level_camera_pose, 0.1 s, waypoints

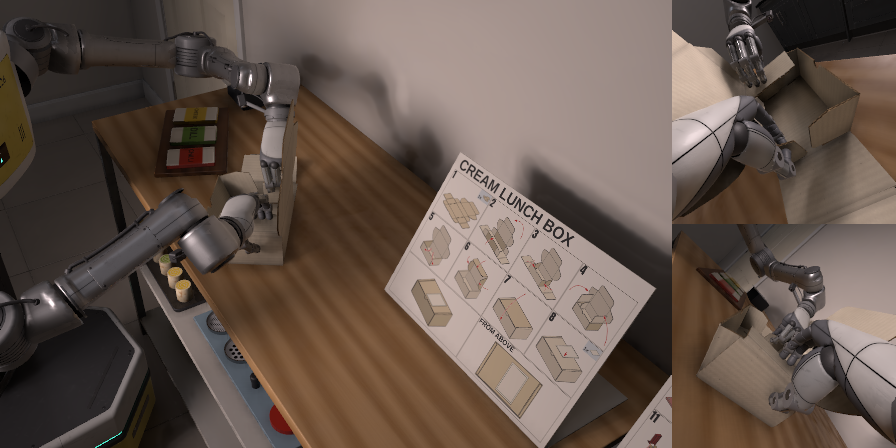R -155 850 1092, 30 83 47, 3 -50 87, 54, tips 13 19 134, 25 90 135, 7 88 136, -11 84 131. L -134 877 1286, 1 100 0, 2 0 100, 0, tips 18 -43 121, 20 -56 123, 7 -49 68, -11 -46 60. Base. Camera 920, 0 60 80, 100 0 0
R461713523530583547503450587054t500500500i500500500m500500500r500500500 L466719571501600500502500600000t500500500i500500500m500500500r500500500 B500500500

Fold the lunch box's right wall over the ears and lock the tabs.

R462715523541584535503460592038t500504499i500492499m500499500 L467721571500600500502500600000t504473487i505522486m500501500r500501501 B501500500
